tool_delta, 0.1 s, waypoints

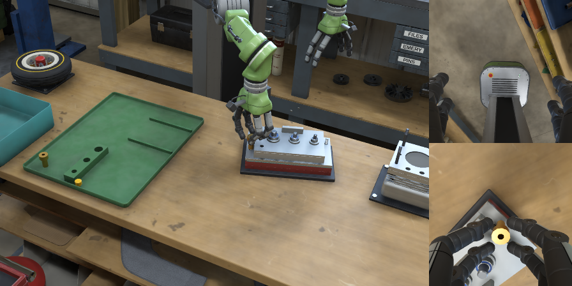R 119 887 1234, 0 100 0, -64 0 77, 16, tips 18 -16 146, 18 16 147, -18 16 146, -18 -16 146. L 388 849 1629, 0 100 0, -84 0 -54, 126, tips 18 74 147, 18 -74 147, -18 -74 147, -18 74 147. Base. Camera 984, 1 60 80, 100 -2 0

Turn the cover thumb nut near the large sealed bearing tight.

R499500501500500389500t500500500i500500500m500500500r500500500 L500500499500500500500 B501500500
